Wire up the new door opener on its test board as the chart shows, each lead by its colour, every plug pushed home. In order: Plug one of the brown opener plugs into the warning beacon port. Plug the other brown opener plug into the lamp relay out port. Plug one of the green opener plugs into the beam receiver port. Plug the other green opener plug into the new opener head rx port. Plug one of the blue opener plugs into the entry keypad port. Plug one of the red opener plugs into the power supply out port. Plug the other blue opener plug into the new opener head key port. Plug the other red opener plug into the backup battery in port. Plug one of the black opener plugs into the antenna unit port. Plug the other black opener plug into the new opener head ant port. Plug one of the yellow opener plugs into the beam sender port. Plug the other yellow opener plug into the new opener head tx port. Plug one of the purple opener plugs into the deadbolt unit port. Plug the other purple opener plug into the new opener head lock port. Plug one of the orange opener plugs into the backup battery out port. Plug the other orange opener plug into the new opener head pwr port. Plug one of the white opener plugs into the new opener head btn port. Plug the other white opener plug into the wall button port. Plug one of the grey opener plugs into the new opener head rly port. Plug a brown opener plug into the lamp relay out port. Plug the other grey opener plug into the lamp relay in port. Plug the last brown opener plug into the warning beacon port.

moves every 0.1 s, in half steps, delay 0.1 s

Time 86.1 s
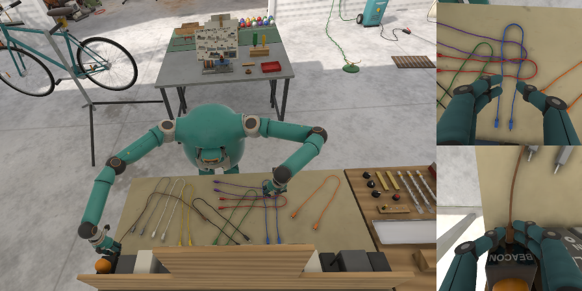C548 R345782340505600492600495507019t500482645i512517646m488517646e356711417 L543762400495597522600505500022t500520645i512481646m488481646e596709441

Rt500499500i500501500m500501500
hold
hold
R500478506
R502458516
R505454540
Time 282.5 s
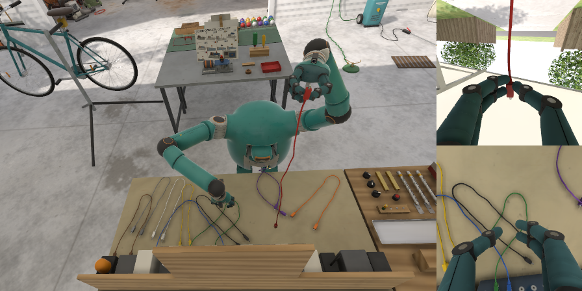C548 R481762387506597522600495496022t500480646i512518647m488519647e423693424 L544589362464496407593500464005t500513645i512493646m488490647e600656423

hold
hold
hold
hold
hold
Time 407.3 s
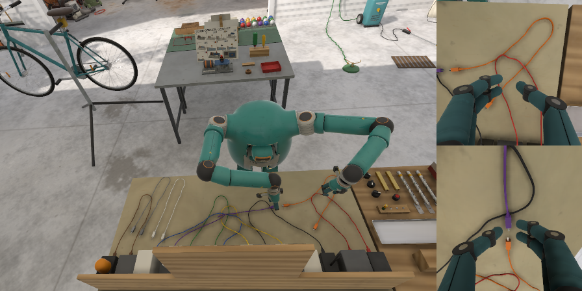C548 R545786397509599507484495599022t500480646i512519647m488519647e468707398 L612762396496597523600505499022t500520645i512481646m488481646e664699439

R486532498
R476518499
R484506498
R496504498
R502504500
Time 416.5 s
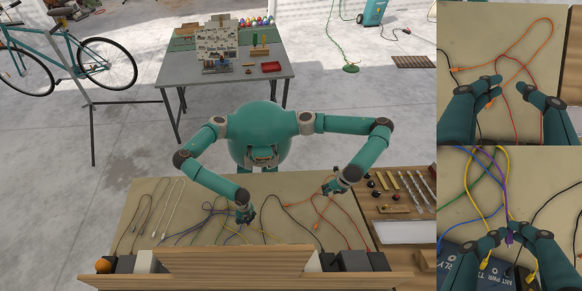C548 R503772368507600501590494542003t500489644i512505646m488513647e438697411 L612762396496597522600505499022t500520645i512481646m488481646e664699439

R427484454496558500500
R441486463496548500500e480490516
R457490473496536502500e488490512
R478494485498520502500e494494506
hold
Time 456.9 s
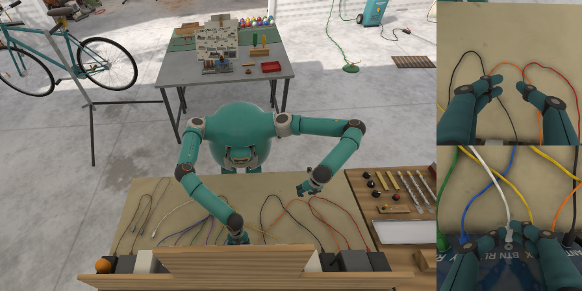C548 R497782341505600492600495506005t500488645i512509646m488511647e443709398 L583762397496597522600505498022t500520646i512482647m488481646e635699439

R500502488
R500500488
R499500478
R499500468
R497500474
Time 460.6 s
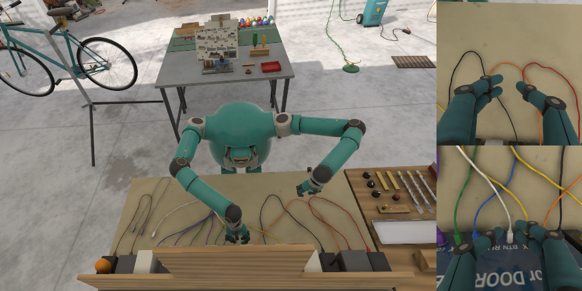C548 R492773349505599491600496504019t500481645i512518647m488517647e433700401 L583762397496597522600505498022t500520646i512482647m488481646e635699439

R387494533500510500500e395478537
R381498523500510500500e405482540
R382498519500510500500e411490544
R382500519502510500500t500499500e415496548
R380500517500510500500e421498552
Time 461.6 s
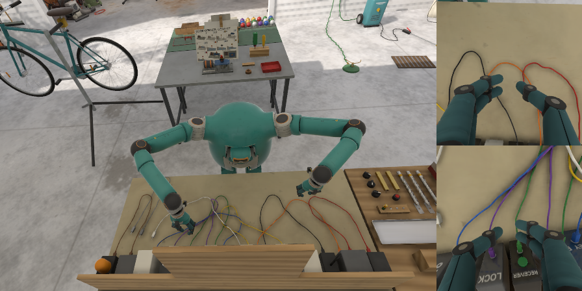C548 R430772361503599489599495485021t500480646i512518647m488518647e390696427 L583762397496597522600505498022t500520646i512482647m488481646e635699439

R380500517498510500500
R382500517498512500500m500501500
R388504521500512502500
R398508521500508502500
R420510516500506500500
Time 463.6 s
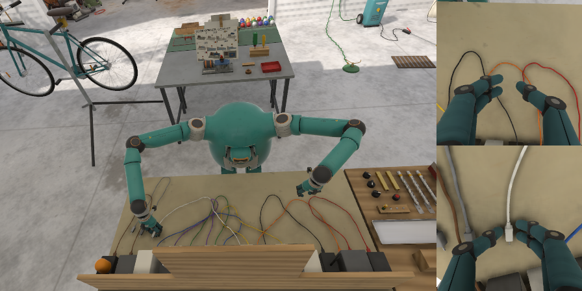C548 R387793368501599489597496474021t500481645i512519647m488519647e377704442 L583762397496597522600505498022t500520646i512482647m488481646e635699439

Rt500504500i500495500m500495500
hold
Rt500504500i500495500m500495500
Rt500504500i500494500m500494500
Rt500504500i500495500m500494500
Rt500504501i500494500m500494500
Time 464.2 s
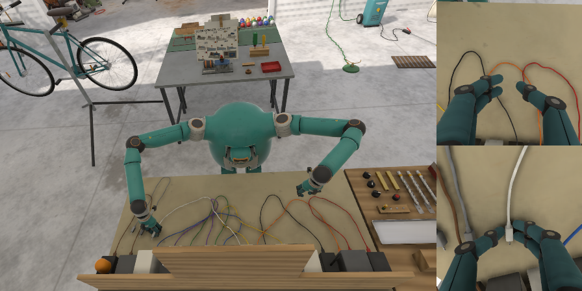C548 R387793368501599489597496474011t500485645i512513647m488513647e377704442 L583762397496597522600505498022t500520646i512482647m488481646e635699439

R500504502t500499500i500494499m500499499
Rt500501499i500498499m500497499
Rt500506497i500496498m500494497
Rt500512496i500493497m500490497
Rt500514494i500491496m500489495
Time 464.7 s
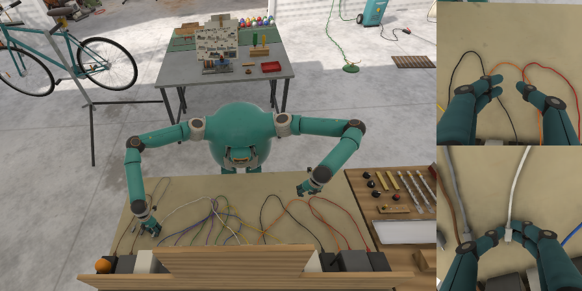C548 R387793368502599489597496474008t500485645i512510647m488511647e377704442 L583762397496597522600505498022t500520646i512482647m488481646e635699439

Rt500513495i500490496
Rm500489495
hold
hold
hold
R500480502t500518492i500486494m500485493
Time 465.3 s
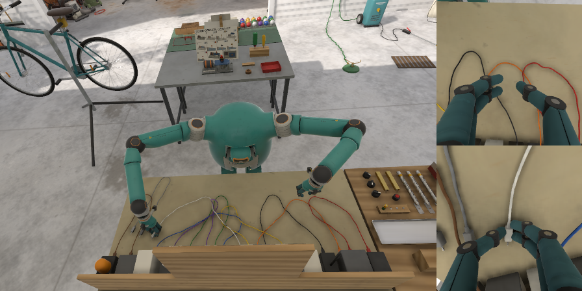C548 R387793368502599489597496474006t500487645i512510646m488510647e377704442 L583762397496597522600505498022t500520646i512482647m488481646e635699439

R502458502t500520490i500485493m500483492
R514444498500502498500i500485493
R534444497500504498500
R566458494500506500500
R594472490500508500500
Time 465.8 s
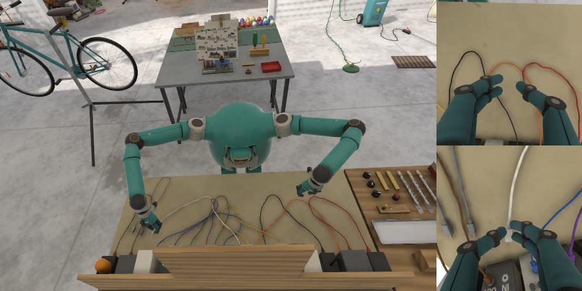C548 R395781368502599489596495472005t500487645i512509646m488510647e377700444 L583762397496597522600505498022t500520646i512482647m488481646e635699439

R610478487502510500500e525484461
R614480487502510500500e533480453
R616482489502510500500e535484453
R614484491502510500500e541486449
R614480487500510498500
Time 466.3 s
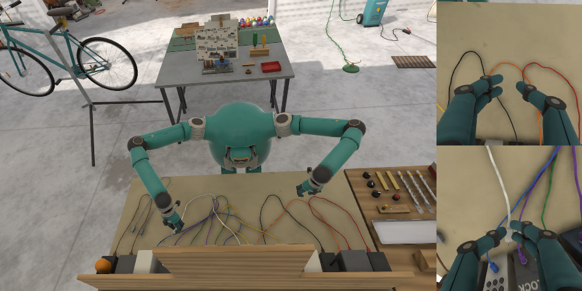C548 R426775364500599489593496463005t500487645i512509646m488510647e386696431 L583762397496597522600505498022t500520646i512482647m488481646e635699439

R614482489500510498500
R614482489500510500500
R614482489500510500500e567488444
R608482489502510498500e569486450
R598484490502510498500e567486458
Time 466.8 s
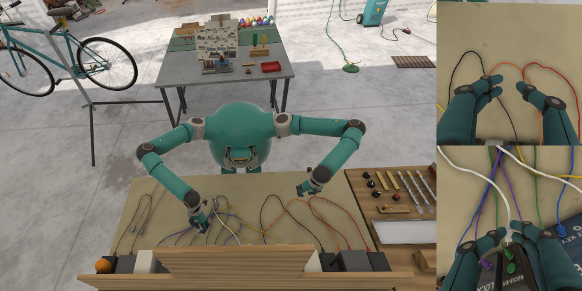C548 R457770361500599490588495454005t500487645i512509646m488510647e403693416 L583762397496597522600505498022t500520646i512482647m488481646e635699439

R578486492500508498500e555490469
R554492495500504500500e537498479
R528496497
hold
hold
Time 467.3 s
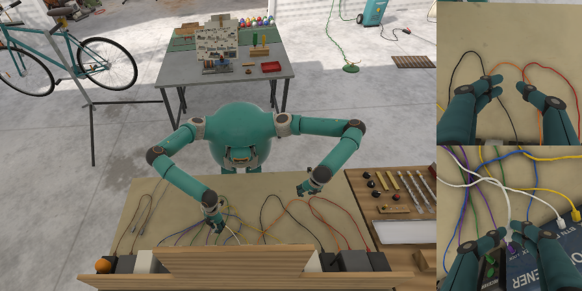C548 R470768360499600490587495450005t500487645i512509646m488510647e413692411 L583762397496597522600505498022t500520646i512482647m488481646e635699439

hold
B500500501
B500501507
B501502518
B501503531
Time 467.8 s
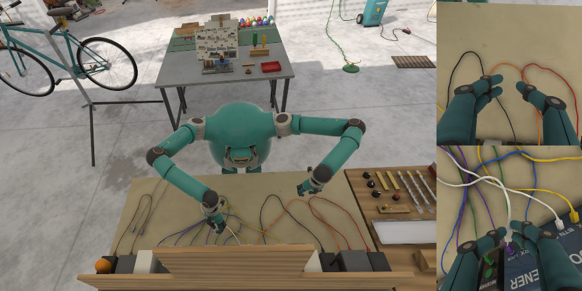C548 R473768359500599490588495452005t500487645i512509646m488510647e415692408 L585762399495597522600505501022t500520646i512482647m488481646e637699442

B501504543
B502505554
B502506562
B502506568
B502507572
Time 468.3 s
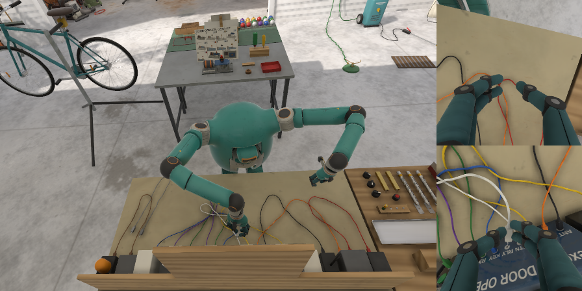C548 R505768354502600490596495472005t500487645i512509646m488510647e438692390 L606762417491597521597505522022t500520646i512482647m488481646e647699470

B502507574
B502507574
B502507570
R500498500498502499500 B502506564
B501505557
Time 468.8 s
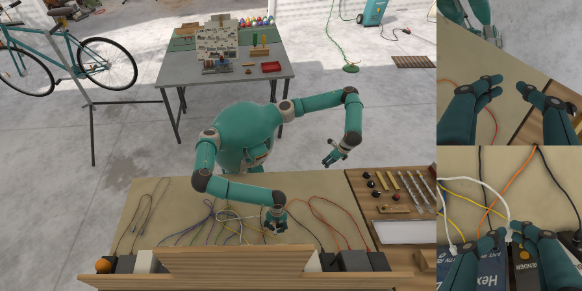C548 R547768358505599491600495499005t500487645i512509646m488510647e472692374 L626762446485597517588505548022t500520646i512482647m488481646e651699508

B501504548
B501504537
R498502499 B501503525
B501501512
hold
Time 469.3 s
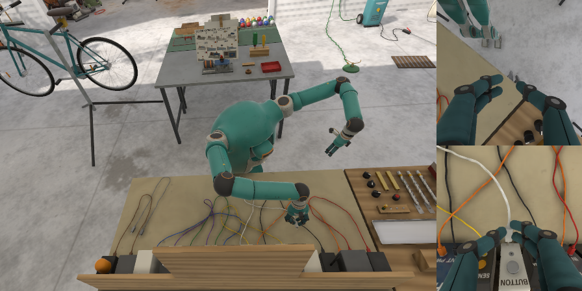C548 R565768364506599491599495511005t500487645i512509646m488510647e488692370 L633762461483597515581505558022t500520646i512482647m488481646e650699526

hold
hold
hold
hold
hold
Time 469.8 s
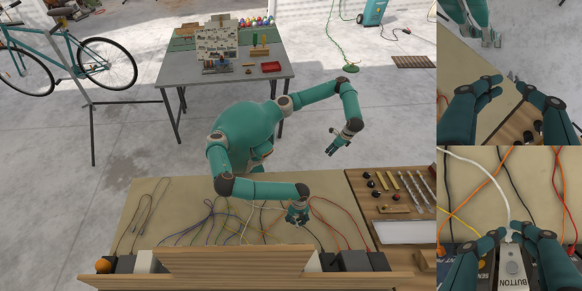C548 R564768363506599491599495511005t500487645i512509646m488510647e488692370 L633762460483597515581505558022t500520646i512482647m488481646e650699525

R505514486
R511530474
R514540463
R514544456
R511540454500502500500
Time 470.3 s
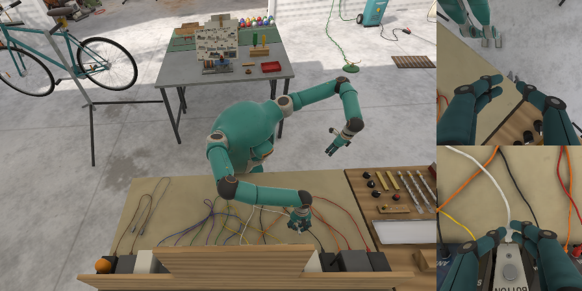C548 R567776355506599491599495511005t500487645i512509646m488510647e492698369 L633762460483597515581505558022t500520646i512482647m488481646e650699525

R507532459
R505526462
R501522467
R499512480
hold
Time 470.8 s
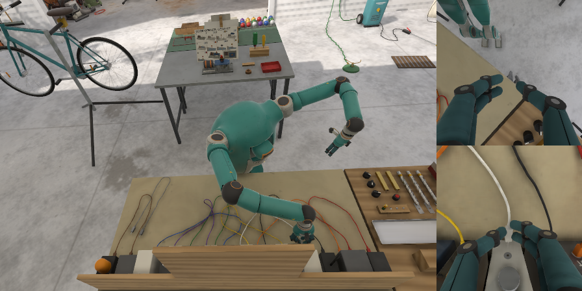C548 R568783346506599492599495510005t500487645i512509646m488510647e495704368 L633762460483597515581505558022t500520646i512482647m488481646e650699525

hold
hold
hold
R503498482
R504498466e510504502
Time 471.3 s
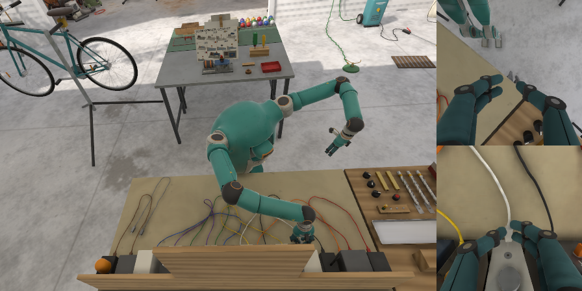C548 R568783345506599491599495510005t500487645i512509646m488510647e495704368 L633762460483597515581505558022t500520646i512482647m488481646e650699525

R504500471501502498500e509502501
R501498481
R499500487498500499500
R501500488
R500502490
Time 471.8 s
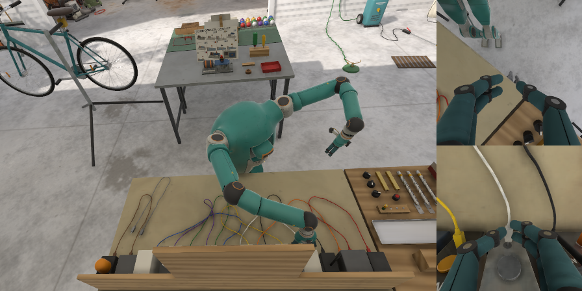C548 R569783339507599491599494509005t500487645i512509646m488510647e496705368 L633762460483597515581505558022t500520646i512482647m488481646e650699525

R499500487
R500500476
R499500467
R498500472
hold
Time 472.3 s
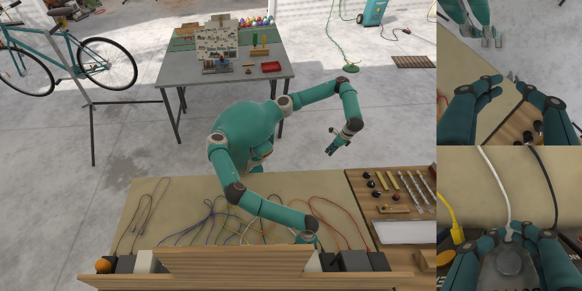C548 R569782336506599492599494510005t500487645i512509646m488510647e498707368 L633762461483597515581505558022t500520646i512482647m488481646e650699525

hold
hold
R499500494
R499500502
R500500503t500513494i500491496m500489495
Rt500502498i500501499m500500498
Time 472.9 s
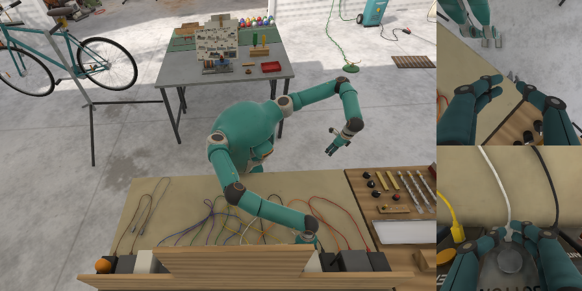C548 R569782336507599491599494509005t500487645i512509646m488510647e497706368 L633762460483597515581505558022t500520646i512482647m488481646e650699525

Rt500494501i500509501m500507500
Rt500492501i500510501m500508500
Rt500492501i500509500m500508500
Rt500496500i500504500m500504500
Rt500499500i500501500m500501500
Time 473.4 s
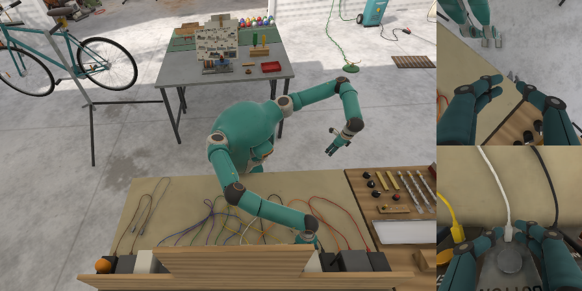C548 R569782336507599491599494509023t500479646i512519647m488519646e497706368 L633762460483597515581505558022t500520646i512482647m488481646e650699525

Rt500501500
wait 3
R500480507
R498460516
R497452539502498501500
R487460564503496502500e473462503
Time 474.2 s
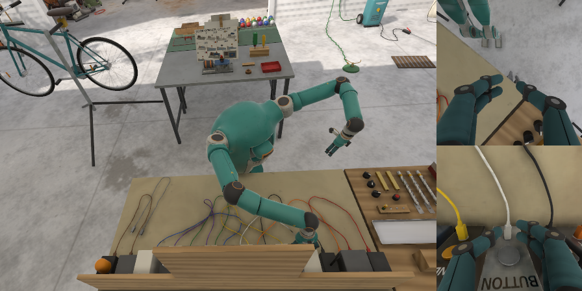C548 R568777339507599491599494510023t500480645i512519647m488519647e495702368 L633762460483597515581505558022t500520646i512482647m488481646e650699525

R452464561509486501500e440462499
R412470548515476503500e410472495
R390476535519472504500e397486496
R384480526519470504500e398492502
R383480523520468507500
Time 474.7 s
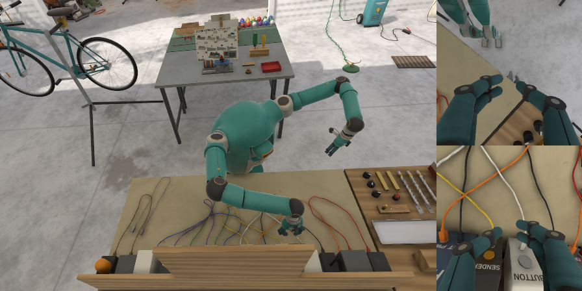C548 R549768353505600503596494527022t500480645i512519647m488519647e471695368 L633762460483597515581505558022t500520646i512482647m488481646e650699525

R383480523519468508500
R387482521517468510500
R396484519517470510500
R421486515514478508500
R443490511510484507500
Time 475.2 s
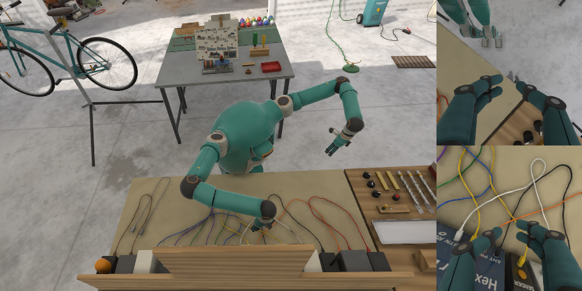C548 R519763360495598519585494552022t500480645i512519647m488519647e450695373 L633762460483597515581505558022t500520646i512482647m488481646e650699525

R469496505
hold
R500500500
hold
hold
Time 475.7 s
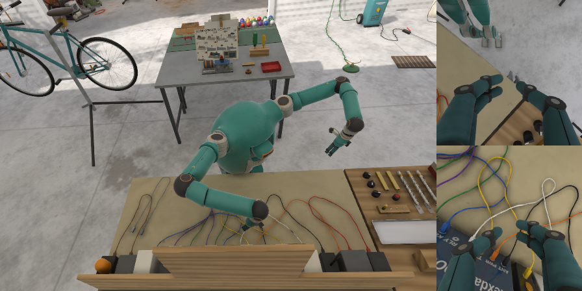C548 R513762361492597521582495556022t500480645i512519647m488519647e448695373 L633762460483597515581505558022t500520646i512482647m488481646e650699525

B500499497
B499497488
B498495475
B497493462
B496490451
